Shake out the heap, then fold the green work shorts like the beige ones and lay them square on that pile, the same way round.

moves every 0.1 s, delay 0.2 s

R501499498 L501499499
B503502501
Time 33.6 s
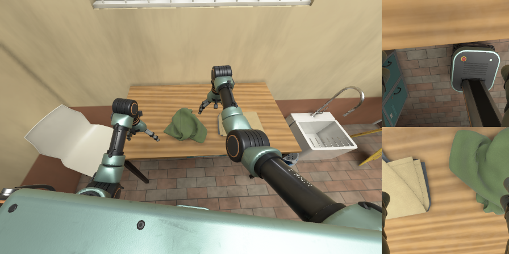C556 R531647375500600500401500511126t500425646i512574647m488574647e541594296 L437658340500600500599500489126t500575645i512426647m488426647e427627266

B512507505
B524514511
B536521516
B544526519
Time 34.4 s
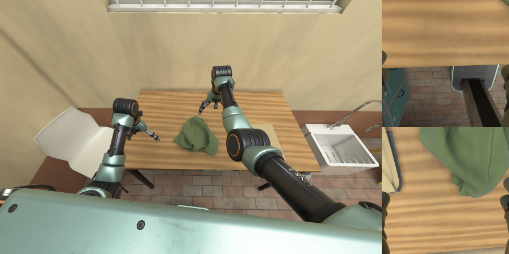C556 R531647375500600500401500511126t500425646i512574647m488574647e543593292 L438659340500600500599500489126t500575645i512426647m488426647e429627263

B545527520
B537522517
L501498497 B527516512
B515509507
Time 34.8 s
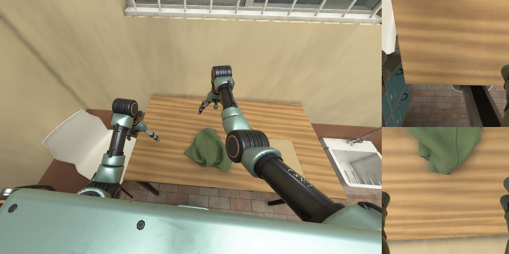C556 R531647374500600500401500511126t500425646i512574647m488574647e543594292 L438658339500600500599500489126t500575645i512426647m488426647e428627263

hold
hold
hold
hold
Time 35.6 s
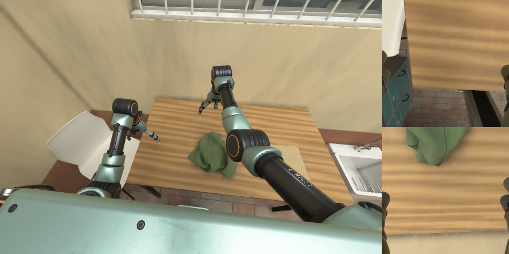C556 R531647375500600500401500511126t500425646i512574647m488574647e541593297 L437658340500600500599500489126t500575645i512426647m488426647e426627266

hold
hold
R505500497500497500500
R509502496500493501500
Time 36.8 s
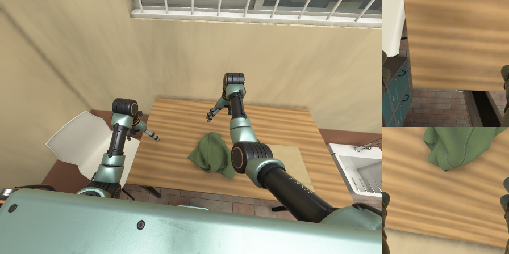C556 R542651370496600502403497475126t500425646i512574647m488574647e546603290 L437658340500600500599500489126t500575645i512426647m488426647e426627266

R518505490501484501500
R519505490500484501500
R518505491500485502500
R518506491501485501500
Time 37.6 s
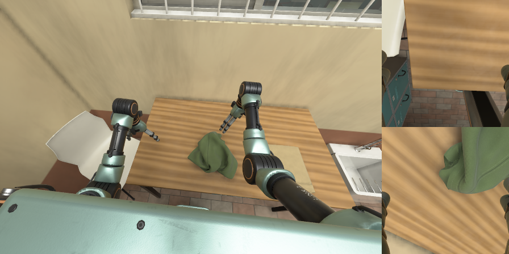C556 R557656363492600501424495435126t500425646i512574647m488574647e556611283 L437658340500600500599500489126t500575645i512426647m488426647e426627266

R506501496500495501500
hold
hold
hold
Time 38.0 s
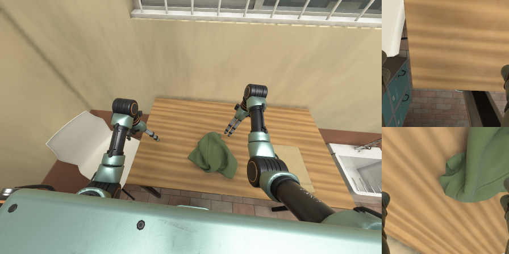C556 R561658360491600501434495425126t500425646i512574647m488574647e560613281 L437658340500600500599500489126t500575645i512426647m488426647e426627266

R500499499
R500500499t500504500i500496500m500496500
R497501500500503500500t500512500i500488500m500488500
R494504501500507501500
R491506503500511502500t500510499i500489499m500489499
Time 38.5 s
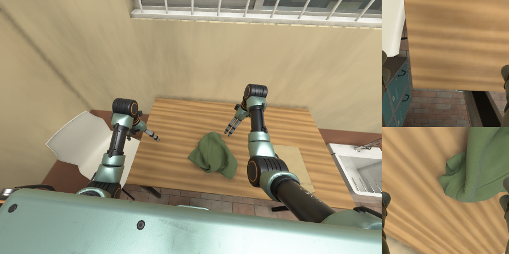C556 R561658360491600501433494426126t500427646i512571647m488571647e560613281 L437658340500600500599500489126t500575645i512426647m488426647e426627266

R489508504499515502500t500507499i500496499m500496499
R488509504499516502500t500506500i500496500m500496500
R488509503500516502500t500499501
R489509503500516502500t500505502i500490501m500490501
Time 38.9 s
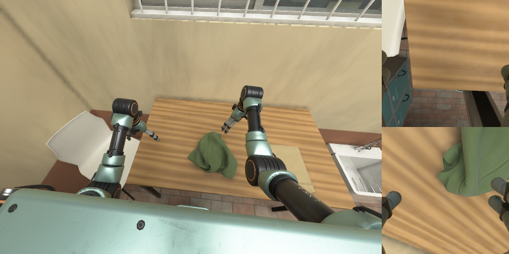C556 R558661362489599501423492437103t500439645i512559647m488559647e559612282 L437658340500600500599500489126t500575645i512426647m488426647e426627266

R489509503499516503500t500501500i500497500m500497500
R489509504499516503500i500499500m500499500
R489508504500516503500t500509500i500494500m500494500
R489508503500516502500t500500499i500502500m500502500
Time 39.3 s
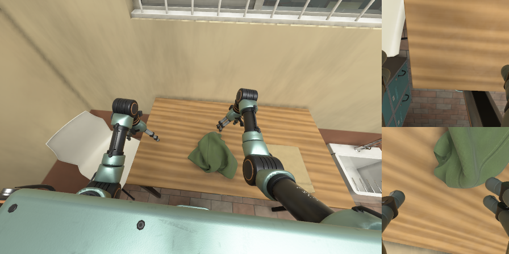C556 R552666364486599503409488460093t500443646i512553647m488553647e557612282 L437658340500600500599500489126t500575645i512426647m488426647e426627266

R490508502499516502500
R491508502499516503500t500496499
R491508503500516503500
R491508503500516502500
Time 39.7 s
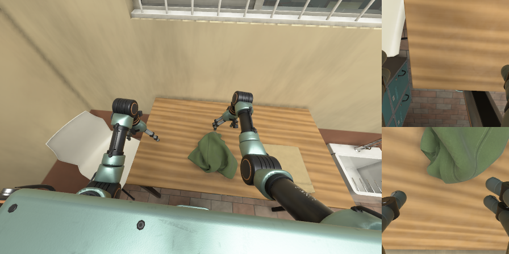C556 R548670366484598506403485482093t500444646i512554647m488554647e555611283 L437658340500600500599500489126t500575645i512426647m488426647e427627266

R492507502499515502500
R493507501499516503500
R494507501500516503500
R495508501500516502500
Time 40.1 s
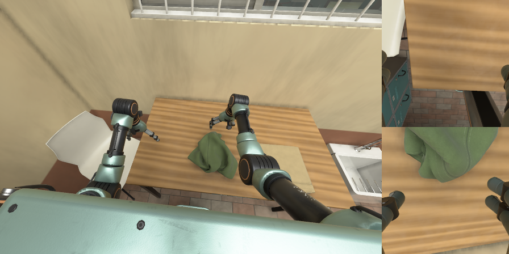C556 R544673368482598509402481506095t500443645i512555647m488555647e553611283 L437658340500600500599500489126t500575645i512426647m488426647e426627266

R495507501499516502500
R496507500499516502500
R496508501500515503500
R495513501500511502500
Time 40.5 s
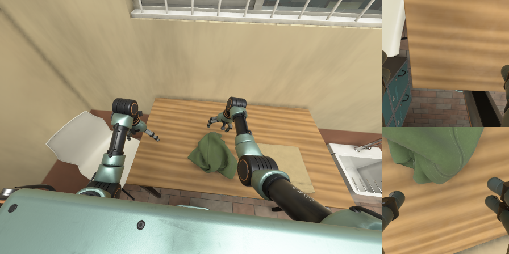C556 R541677369481597512407478529095t500443645i512556647m488556647e552612282 L437658340500600500599500489126t500575645i512426647m488426647e426627266

R495519502500507501500
R494525503500504500500
R494527503
R496522502
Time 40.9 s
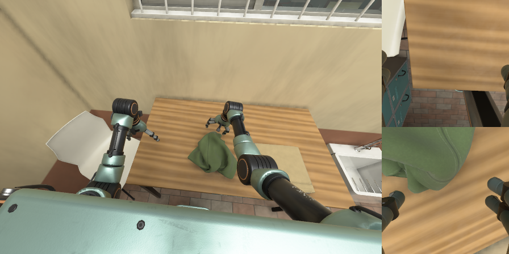C556 R539684370481597514413476543095t500443645i512556647m488556647e552611283 L437658340500600500599500489126t500575645i512426647m488426647e426627266

R499516500
R501508499
hold
hold
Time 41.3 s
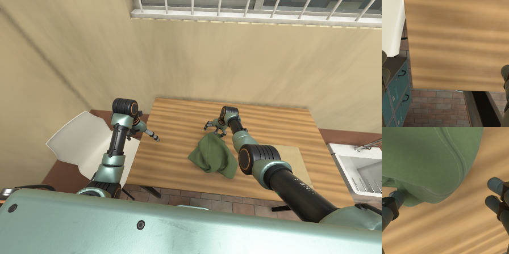C556 R538693371481597514413477543095t500443645i512556647m488556647e552605289 L437658340500600500599500489126t500575645i512426647m488426647e427627266

hold
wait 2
R500498497
R500497496
hold
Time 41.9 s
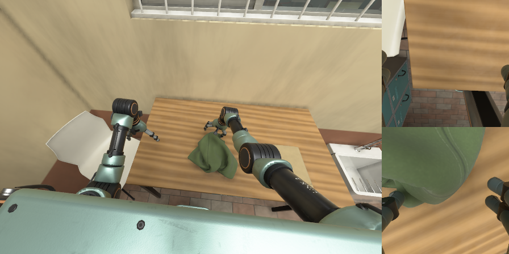C556 R538694371481597515413476543095t500443645i512556647m488556647e553604290 L437658340500600500599500489126t500575645i512426647m488426647e426627266

hold
hold
Rt500506500i500499500m500499500
Rt500508500i500496500m500496500
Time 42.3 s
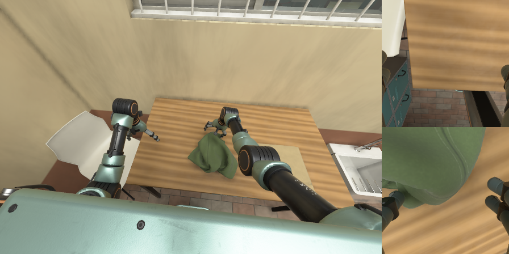C556 R537693371481597515413476543095t500443645i512556647m488556647e552606288 L437658340500600500599500489126t500575645i512426647m488426647e426627266

hold
R501498498t500502500i500496500m500496500
Ri500496500m500496500
Ri500496500m500496500
Rt500501500i500496500m500496500
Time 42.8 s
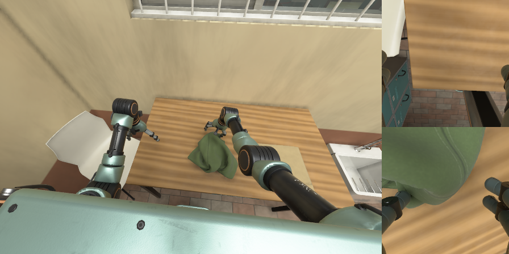C556 R537693371481597515413476543085t500450645i512552647m488552647e552606288 L437658340500600500599500489126t500575645i512426647m488426647e426627266

Rt500502500i500496500m500496500
Rt500503500i500496500m500496500
Rt500503500i500496500m500496500
Rt500503500i500496500m500495500
Rt500503500i500496500
Rt500503500i500495500m500495500
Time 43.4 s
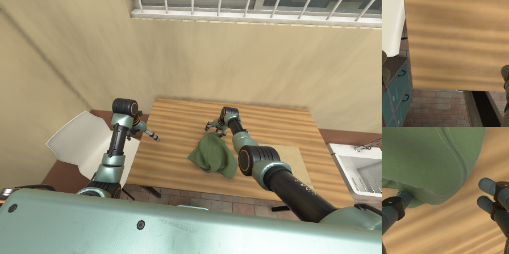C556 R538693371481597515413476543076t500452645i512546647m488546647e552606288 L437658340500600500599500489126t500575645i512426647m488426647e426627266

Rt500503500i500495500m500495500
Rt500505500i500495500m500495500
Rt500505500i500495500m500495500
Rt500505500i500495500m500495500
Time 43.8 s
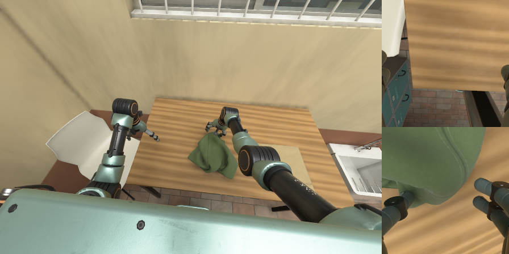C556 R538693371481597515413476543067t500456645i512540647m488540647e552606288 L437658340500600500599500489126t500575645i512426647m488426647e426627266

Rt500505500i500495500m500495500
Rt500505500i500495500m500495500
Rt500505500i500495500m500495500
Rt500505500i500494500m500494500
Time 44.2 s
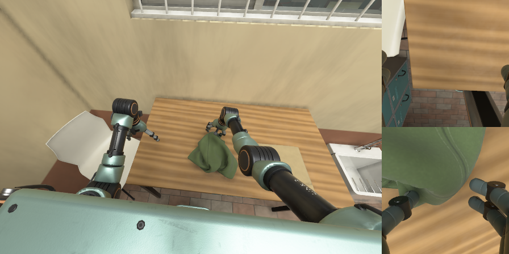C556 R538693371481597515413476543056t500462645i512535647m488534647e552606288 L437658340500600500599500489126t500575645i512426647m488426647e426627266

Rt500505500i500494500m500494500
Rt500505500i500494500m500494500
Rt500505500i500494500m500494500
Rt500505500i500494500m500494500
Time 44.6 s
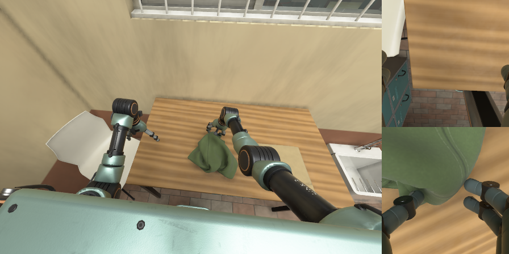C556 R538693371481597515413476543044t500467645i512529647m488528647e552606288 L437658340500600500599500489126t500575645i512426647m488426647e426627266

Rt500505500i500494500m500494500
Rt500505500i500494500m500494500
Rt500505500i500494500m500494500
Rt500505500i500494500m500494500
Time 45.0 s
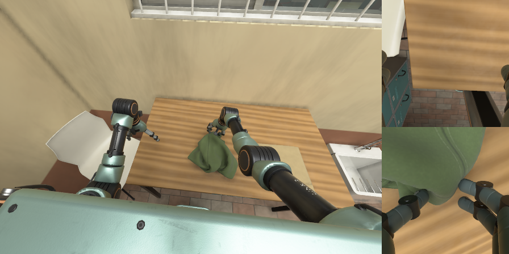C556 R538693371481597515413476543032t500473645i512522647m488522647e552606288 L437658340500600500599500489126t500575645i512426647m488426647e426627266

Rt500505500i500494500m500494500
Rt500505500i500494500m500494500
Rt500505500i500493499m500494499
Rt500505500i500493499m500494499
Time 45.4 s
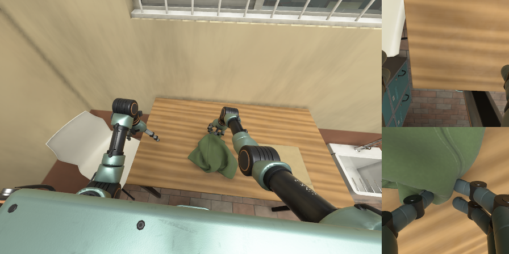C556 R538693371481597515413476543020t500479645i512516647m488515647e552606288 L437658340500600500599500489126t500575645i512426647m488426647e426627266

Rt500505500i500494500m500494500
Rt500505500i500494500
Rt500505500i500494500m500495500
Rt500506500i500493499m500494500
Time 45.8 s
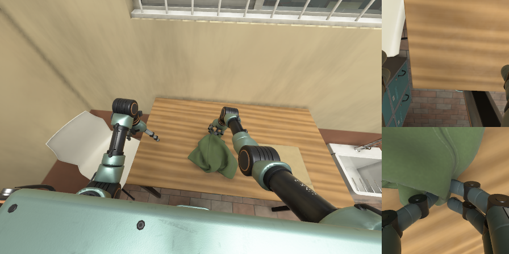C556 R538693371481597515413476543009t500483646i512510647m488509646e552606288 L437658340500600500599500489126t500575645i512426647m488426647e426627266

Ri500493499m500494499
Rt500506499i500494499m500494499
Rt500507499m500495499
Rt500509496i500492496m500493497
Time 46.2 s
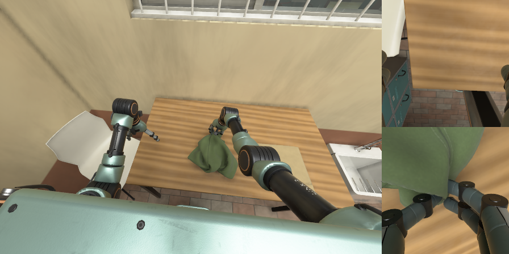C556 R538693371481597515413476543000t500488646i512505648m488504647e552606288 L437658340500600500599500489126t500575645i512426647m488426647e426627266

Rt500518491i500485492m500486493
Rt500526486i500478489m500479489
Rt500525486i500479489
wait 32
R501494499
R501489498502499501500
R501485498503498501500
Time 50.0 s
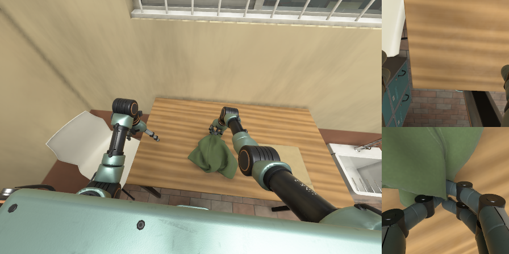C556 R538693371481597515413476543000t500490646i512503647m488503647e552606288 L437658340500600500599500489126t500575645i512426647m488426647e426627266

R502482497503498500500
R502478498503499500500
R502479497503499500500
R502479498503498500500
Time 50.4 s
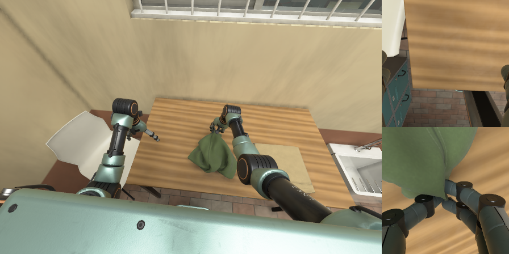C556 R538687371480596518412474540000t500490646i512503647m488503647e552611283 L437658340500600500599500489126t500575645i512426647m488426647e426627266

R503479498503498500500
R503479498503498500500
R502478498503498500500
R502479498503499500500
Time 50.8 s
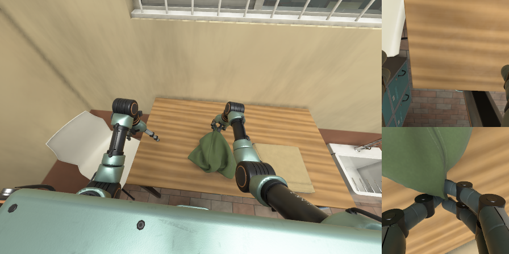C556 R539679370480596521411473538000t500490646i512503647m488503647e551615278 L437658340500600500599500489126t500575645i512426647m488426647e427627266

R502480498503499500500
R502483498503498500500
R501488499
R501493499
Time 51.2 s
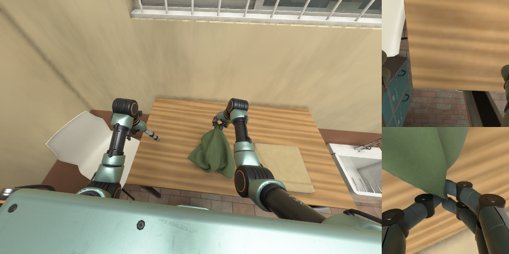C556 R540670370479594526411471534000t500490646i512503647m488503647e550617275 L437658340500600500599500489126t500575645i512426647m488426647e427627266

hold
hold
hold
hold
hold
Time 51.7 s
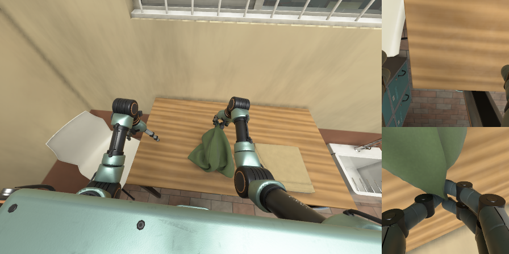C556 R540667370479594527410471533000t500490646i512503647m488503647e550617275 L437658340500600500599500489126t500575645i512426647m488426647e426627266

R501499500
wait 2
R500499499
hold
R500497498501500501500
R500489498503499501500
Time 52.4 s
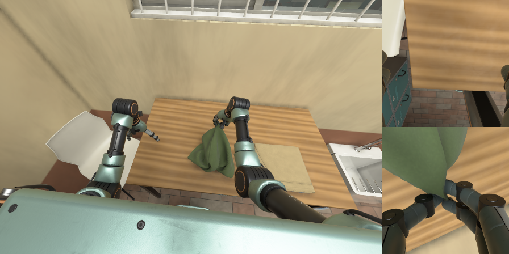C556 R540668370479594526410471533000t500490646i512503647m488503647e550617275 L437658340500600500599500489126t500575645i512426647m488426647e426627266

R501480499505498502500
R500468499508496503500
R500458500511495504500
R500454500511494505500
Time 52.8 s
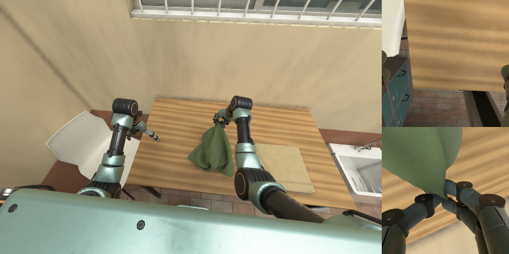C556 R540662370476592531410467530000t500490646i512503647m488503647e550618273 L437658340500600500599500489126t500575645i512426647m488426647e427627266

R499454500511494505500
R498455501511495505500
R497454501511495505500
R497454501511495504500
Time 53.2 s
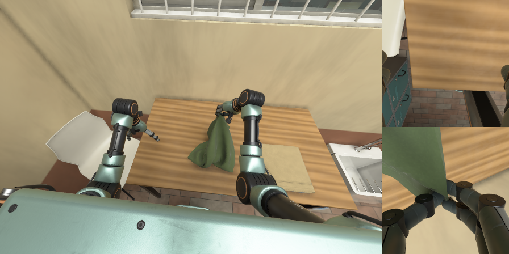C556 R539643371468584544411457516000t500490646i512503647m488503647e551620271 L437658340500600500599500489126t500575645i512426647m488426647e426627266

R497454501511495504500
R497454501511495505500
R497454501511495505500
R497455501511495504500
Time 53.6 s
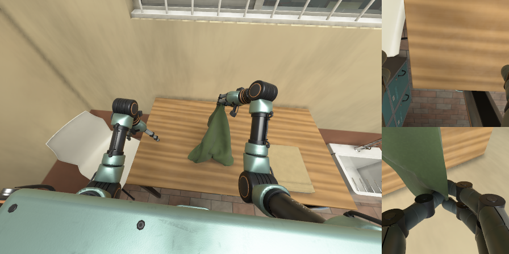C556 R538623372459574554413450502000t500490646i512503647m488503647e553620271 L437658340500600500599500489126t500575645i512426647m488426647e427627266

R496455502510496502500
R495455502510496502500
R493453502510497502500 L500499499
R493455502510497501500
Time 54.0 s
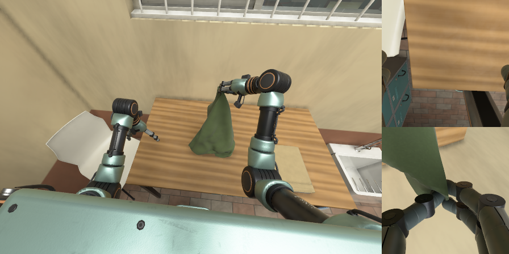C556 R536604374452563562416447488000t500490646i512503647m488503647e555618275 L437658340500600500599500489126t500575645i512426647m488426647e426627266

R492454503510497501500
R492455503510497502500
R491455503509497502500
R491455503509497502500
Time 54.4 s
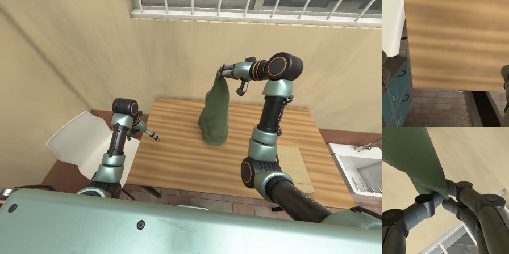C556 R532585375448553568417448477000t500490646i512503647m488503647e555613281 L437658340500600500599500489126t500575645i512426647m488426647e427627266

R490454503510497502500
R490455503510497501500
R491458503508497501500
R492465502507498501500
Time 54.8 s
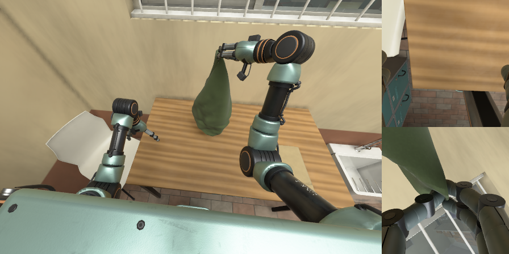C556 R528566377444541572420450467000t500490646i512503647m488503647e553607288 L437658340500600500599500489126t500575645i512426647m488426647e426627266

R494475501505499501500
R497487500503499501500
R500494499
hold
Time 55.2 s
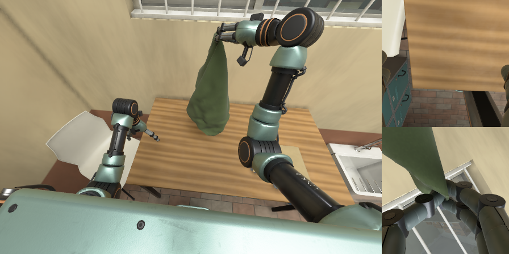C556 R525553379442535574421453460000t500490646i512503647m488503647e552600293 L438658340500600500599500489126t500575645i512426647m488426647e427627266

hold
hold
hold
hold
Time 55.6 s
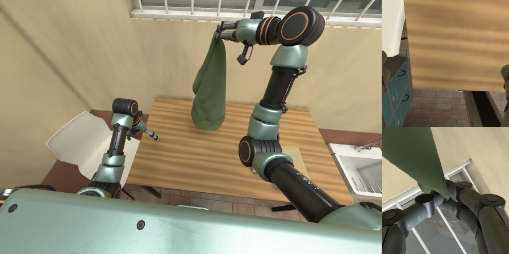C556 R525553379441534574422453460000t500490646i512503647m488503647e552600293 L437658340500600500599500489126t500575645i512426647m488426647e426627266

hold
hold
hold
hold
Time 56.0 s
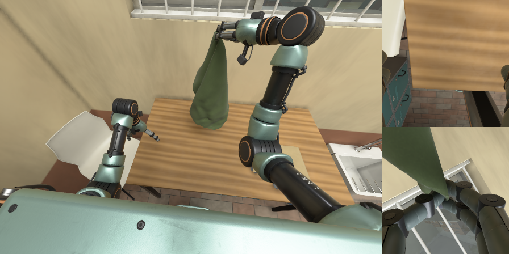C556 R525553379441534574422453459000t500490646i512503647m488503647e552600293 L437658340500600500599500489126t500575645i512426647m488426647e427627266

hold
hold
hold
hold
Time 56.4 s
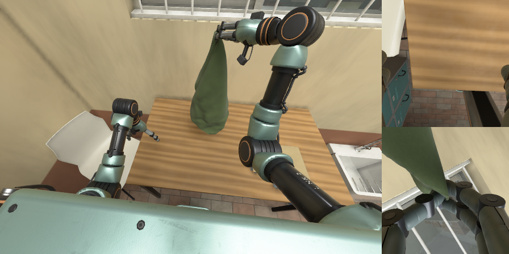C556 R525553379441534574422453460000t500490646i512503647m488503647e552600293 L437658340500600500599500489126t500575645i512426647m488426647e426627266

hold
hold
hold
hold
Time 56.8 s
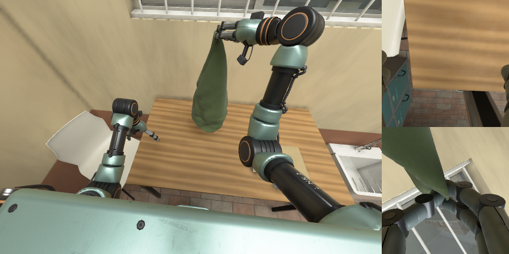C556 R525553379441534574422453460000t500490646i512503647m488503647e552600293 L437658340500600500599500489126t500575645i512426647m488426647e426627266

hold
hold
hold
hold
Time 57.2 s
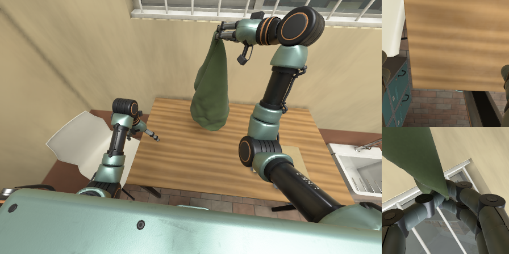C556 R525553379441534574422453460000t500490646i512503647m488503647e552600293 L437658340500600500599500489126t500575645i512426647m488426647e426627266

hold
hold
hold
hold
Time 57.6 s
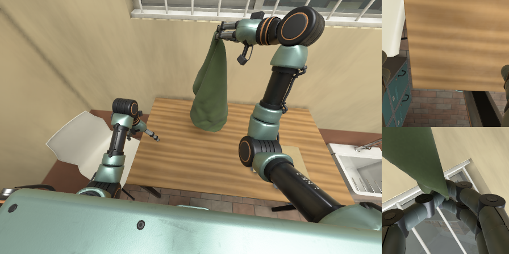C556 R525553379441534574422453459000t500490646i512503647m488503647e552600293 L437658340500600500599500489126t500575645i512426647m488426647e426627266

hold
hold
hold
hold
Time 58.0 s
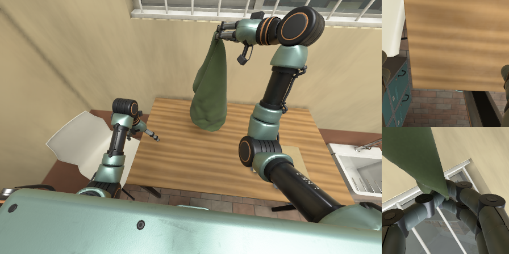C556 R525553379441534574422453460000t500490646i512503647m488503647e552600293 L437658340500600500599500489126t500575645i512426647m488426647e427627266

hold
hold
hold
hold
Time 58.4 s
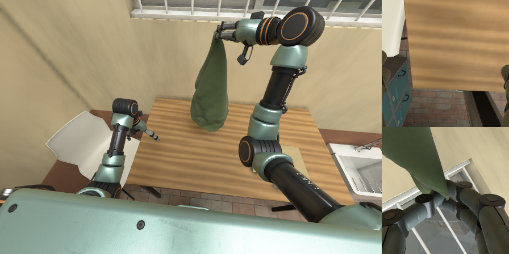C556 R525553379441534574422453460000t500490646i512503647m488503647e552600293 L437658340500600500599500489126t500575645i512426647m488426647e427627266

hold
hold
hold
hold
